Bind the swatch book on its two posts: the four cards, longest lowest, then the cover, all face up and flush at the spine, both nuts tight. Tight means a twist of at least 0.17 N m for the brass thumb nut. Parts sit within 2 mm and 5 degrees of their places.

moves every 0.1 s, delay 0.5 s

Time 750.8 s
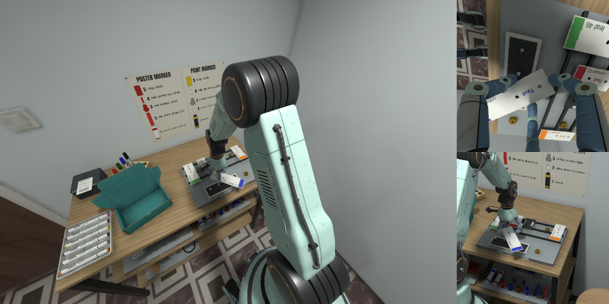C545 R489661366496600500475499597061t500462646i533519646m466519647e516532315

R495504490500480500500
R497507493499487500500
R499508496499493500500
R499508499500497500500
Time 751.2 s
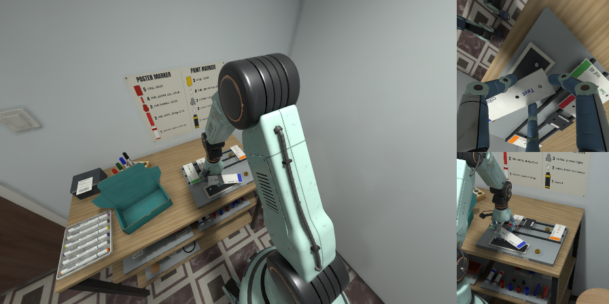C545 R486661360496600498435499576061t500462646i533519646m466519647e515531312

R500507500
R500504500
R500502500500500500500
hold
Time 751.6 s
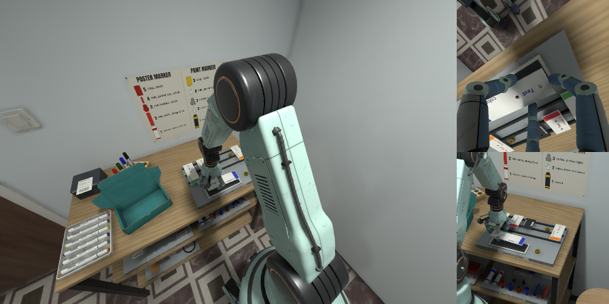C545 R484663355497600497416499554061t500462646i533519646m466519647e514531312

hold
hold
hold
hold
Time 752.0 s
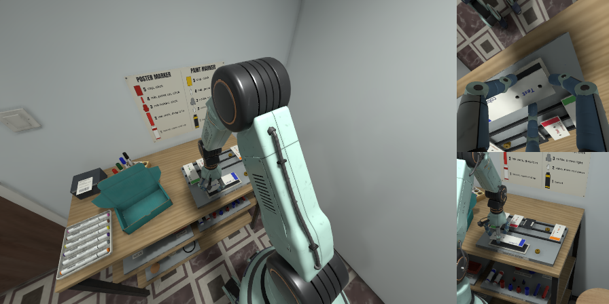C545 R484666355497600497414499551061t500462646i533519646m466519647e513532313

R500500500501500500500
R501501500
R501503500502500499500
R500504501503500499500
R500505500
R501507500
R500509500
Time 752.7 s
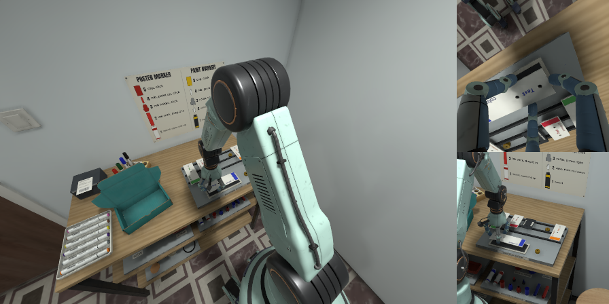C545 R484666355497600497414499551061t500462646i533519646m466519647e512532313

R500509500
R500507500
R500504500
R500502500
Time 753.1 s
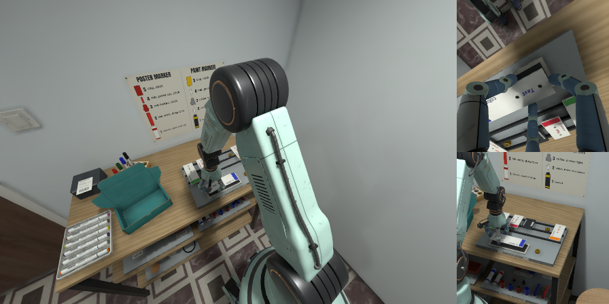C545 R485668355498600500414498551061t500462646i533519646m466519647e512533313

hold
hold
hold
Rt500502500i499500500m502498500
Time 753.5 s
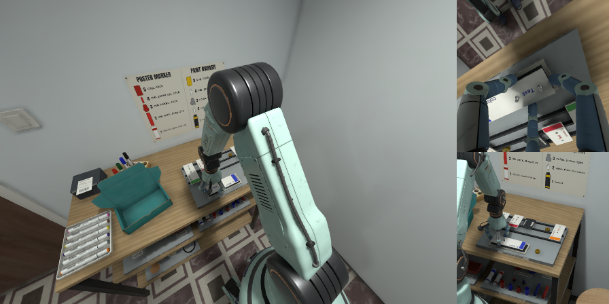C545 R485671355498600500414498551061t500462646i533519646m466519647e511535315

Rt500499500i499500500m501500500
Rt500498500i502501500m498501500
Rt500496500i504502500m496502500
Rt500494500i506503500m494503500
Ri505503500m496502500
hold
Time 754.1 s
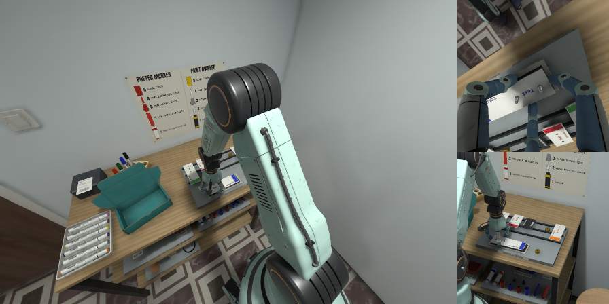C545 R485672355498600500414498551062t500462647i533519647m466519647e510535316

hold
hold
hold
R500499500
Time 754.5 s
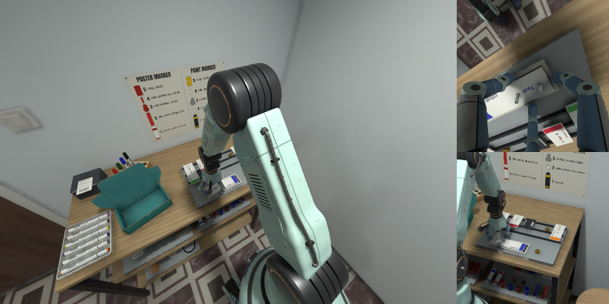C545 R485672355498600500414498551071t500456647i537521647m462522647e510535316

R500497500
R500493500
R499489501500501500500
R496486504500505500500
R493485507500509500500
R487486512500515500500
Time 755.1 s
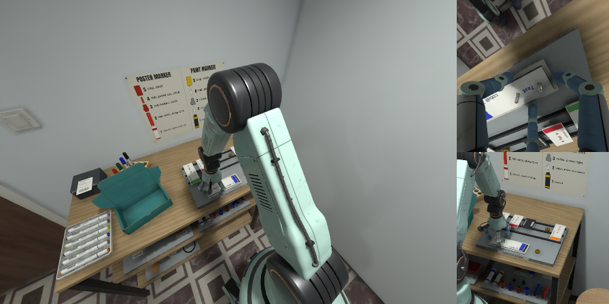C545 R485671355498600500414498551075t500455647i539522646m461522647e510535316

R482489517500521500500
R477494522500527500500
R474497525500532501500
R472499526500534501500
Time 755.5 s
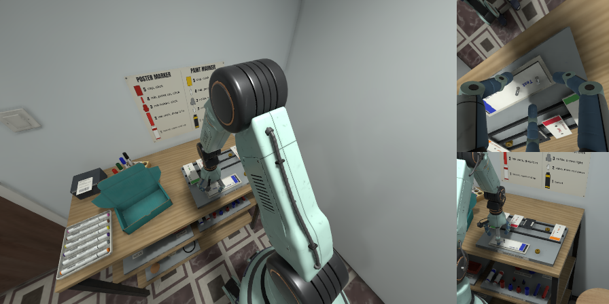C545 R483666356498600500417498555075t500455647i539522646m461522647e512533314

R471500527500535501500
R471500528500536501500
R472500527500535501500
R472500527500535501500
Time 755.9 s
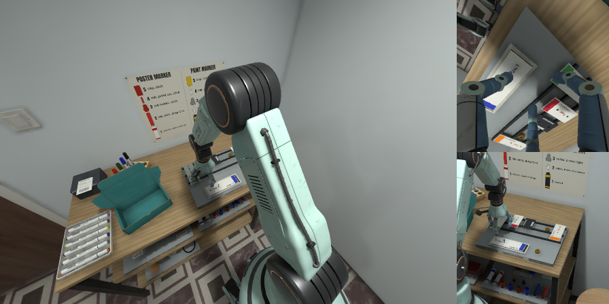C545 R475662364499600501440499580075t500455647i539522646m461522647e510534315

R472501526501534501500
R476504523501530500500
R480507519501525501500
R485509514501518501500
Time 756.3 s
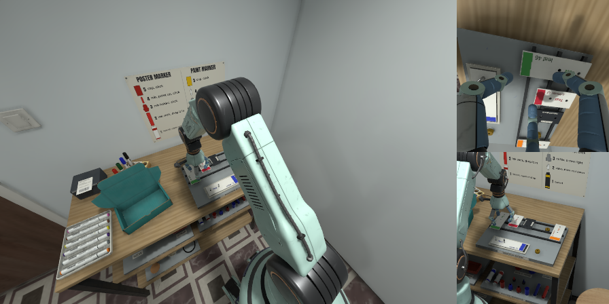C545 R463662376499600501489499599075t500455647i539523646m461522647e504542320

R490510510500512501500
R495510505500507500500
R498510502
R499506501
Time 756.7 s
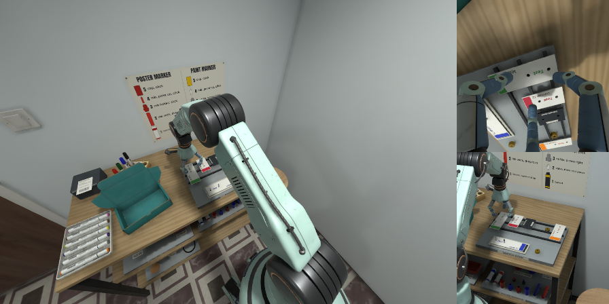C545 R451663387500600502536498593075t500455647i539523646m461522647e497553326

R500503500
R500501500
hold
hold
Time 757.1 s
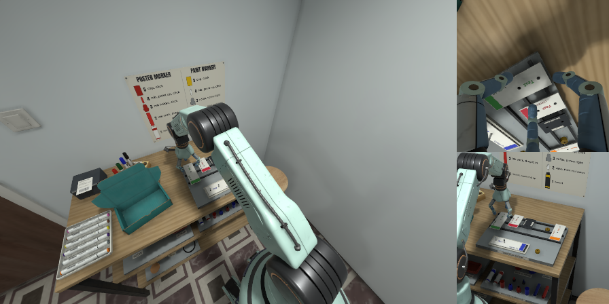C545 R448668390500600502551498586075t500455647i539523646m461522647e494560329

hold
hold
R500501500
R500502500
R500505500
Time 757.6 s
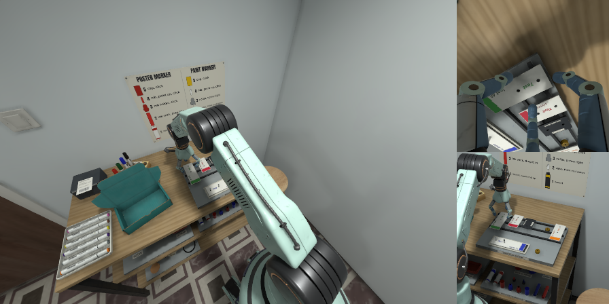C545 R447669391500600503551498586075t500455647i539523646m461522647e494561330

R500507500
R500508500
R500508500
R500506499
R500504499
hold
